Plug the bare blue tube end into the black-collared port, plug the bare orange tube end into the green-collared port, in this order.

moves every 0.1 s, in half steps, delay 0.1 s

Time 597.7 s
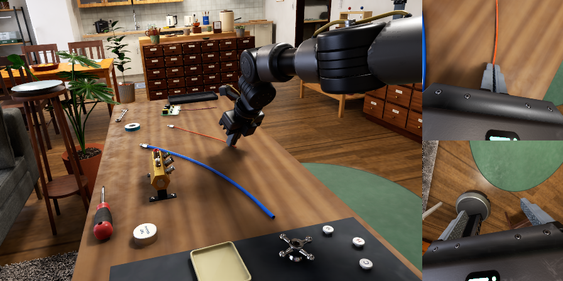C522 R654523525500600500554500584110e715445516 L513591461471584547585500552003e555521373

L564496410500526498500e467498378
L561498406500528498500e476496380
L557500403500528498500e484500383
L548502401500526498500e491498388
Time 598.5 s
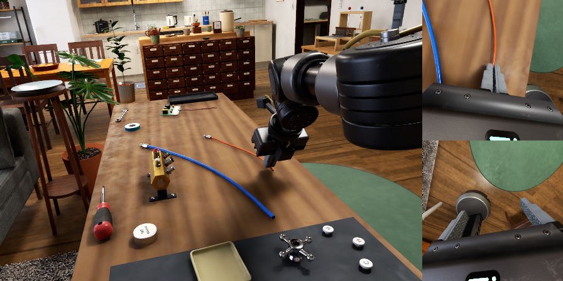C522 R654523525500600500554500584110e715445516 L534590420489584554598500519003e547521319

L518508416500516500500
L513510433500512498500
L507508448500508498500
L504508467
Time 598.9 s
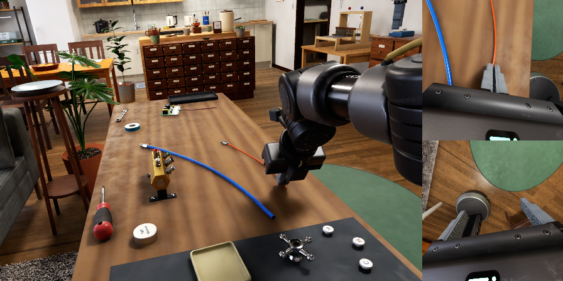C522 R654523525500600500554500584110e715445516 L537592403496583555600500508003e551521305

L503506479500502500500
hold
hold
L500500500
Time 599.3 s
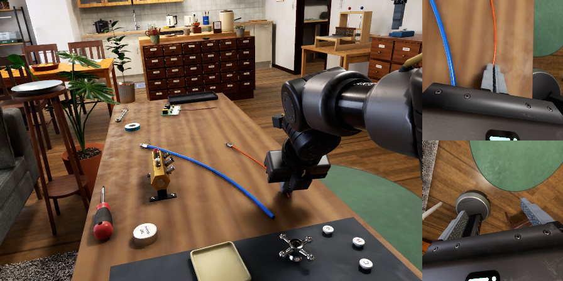C522 R654523525500600500554500584110e715445516 L538593400496583555600500507003e552521302

hold
L500500500500500500528
hold
hold
hold
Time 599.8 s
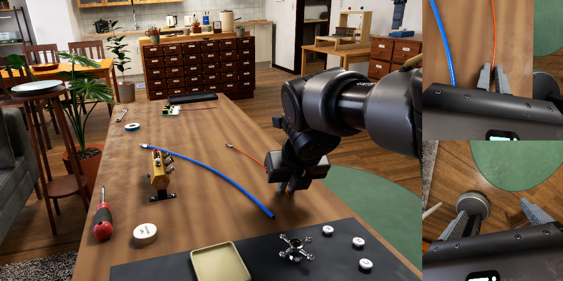C522 R654523525500600500554500584110e715445516 L538593400496583555600500507019e552521302

L500498500
L500490498496500501500
L500482498492498499500
L497470496487494496500
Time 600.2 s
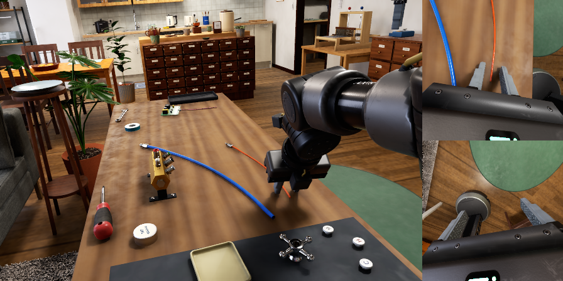C522 R654523525500600500554500584110e715445516 L538592399496584554600500507031e551520303

L495464493481492495500
L490468488475490494500e482456548
L483480485468488493504e481456558
L478490479466486492500e481460566
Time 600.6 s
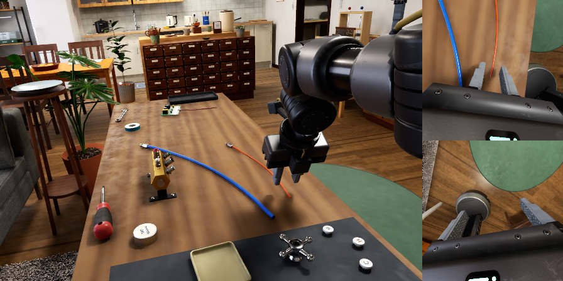C522 R654523525500600500554500584110e715445516 L536585397497591540599498513031e548512312

L476498478464486490506e484464572
Re500498500 L476500478464484490500e489458577
L476500478464484492500e494450582
L476500476462486492500e496446586
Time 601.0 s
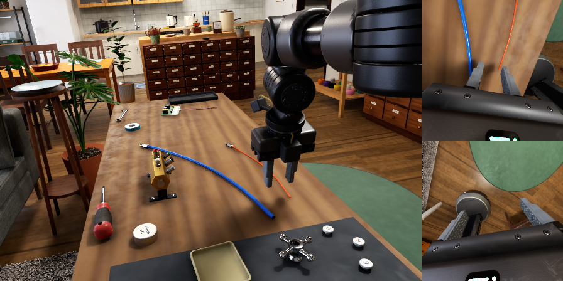C522 R654523525500600500554500584110e715445516 L531585393500599517597496524037e546503326

L476500476464486492503e502452593
L476502476466486492500e506462592
L479512473468488493500e508480586
L483522474473490494500e510490573
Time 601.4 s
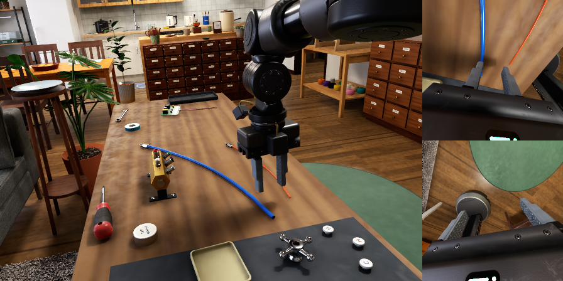C522 R654523525500600500554500584110e715445516 L527586388506599492594497535040e546495344

L488528478477492496500e508504561
L493528481483494497500e508506547
L496520487489496498500e505508530
L499512492e502506512
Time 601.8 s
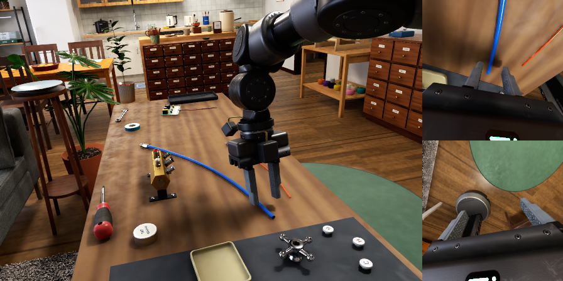C522 R654523525500600500554500584110e715445516 L524590384510597479592499540040e548496353

Le501500504
hold
hold
hold
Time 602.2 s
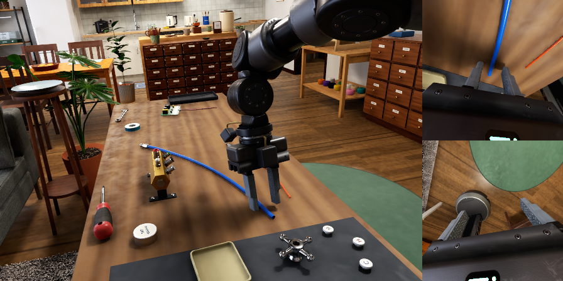C522 R654523525500600500554500584110e715445516 L524592383510597477591500541040e548496355

L498504502
L496508503
L496508503
L498508500500498500500
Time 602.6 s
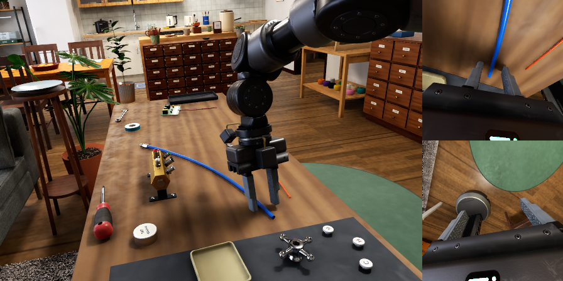C522 R654523525500600500554500584110e715445516 L524593383510597477591500541040e548497355

L498506500
L498506500
L500506500
L500506500
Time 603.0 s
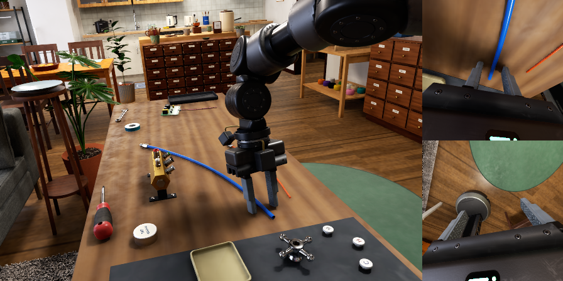C522 R654523525500600500554500584110e715445516 L523594384510597477591500541039e548498356

L500500500
hold
hold
hold
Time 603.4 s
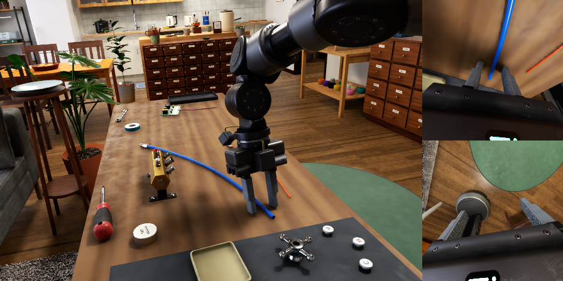C522 R654523525500600500554500584110e715445516 L523594384511597477591500541040e548498356

hold
hold
L502500500500500500461
hold
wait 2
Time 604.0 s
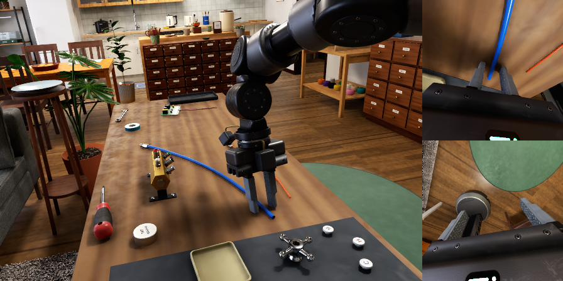C522 R654523525500600500554500584110e715445516 L523594384511597477591500541024e548498356

hold
hold
hold
hold
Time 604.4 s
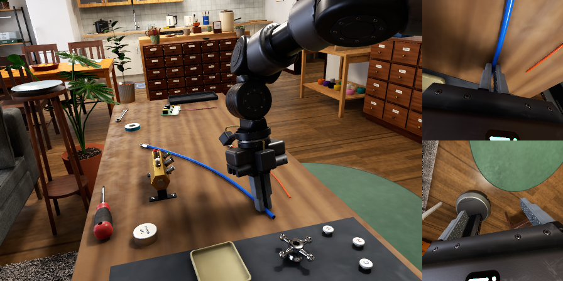C522 R654523525500600500554500584110e715445516 L523594384511597477591500541007e548498356

L500496500
L500490500
L500478498
L500466498500502500500
